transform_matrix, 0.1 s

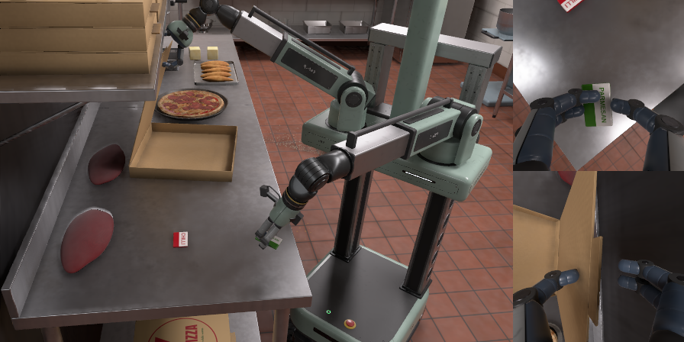R 487 -667 355, 68 -35 -64, 47 -47 75, 50, tips 0 -34 131, 12 33 132, -12 33 132. L 697 -47 76, 7 -41 -91, -100 -6 -5, 23, tips 0 24 129, 12 -6 130, -12 -26 131. Camera 1465 472 845, -69 -50 -52, -61 79 4
right matrix: 0.566 0.468 0.679 0.487 0.811 -0.466 -0.354 -0.667 0.150 0.751 -0.643 0.355; gripper: 0.050; thumb: 0.000 -0.034 0.131; index: 0.012 0.033 0.132; middle: -0.012 0.033 0.132
left matrix: 0.036 -0.997 0.072 0.697 -0.911 -0.062 -0.407 -0.047 0.410 -0.051 -0.911 0.076; gripper: 0.023; thumb: 0.000 0.024 0.129; index: 0.012 -0.006 0.130; middle: -0.012 -0.026 0.131

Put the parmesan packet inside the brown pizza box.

right matrix: 0.565 0.468 0.679 0.488 0.811 -0.466 -0.354 -0.667 0.151 0.751 -0.643 0.355; index: 0.012 0.033 0.131; middle: -0.012 0.033 0.131
left matrix: 0.031 -0.998 0.063 0.678 -0.918 -0.054 -0.392 -0.111 0.395 -0.045 -0.918 0.094; gripper: 0.008; thumb: 0.000 0.022 0.128; middle: -0.012 -0.021 0.129
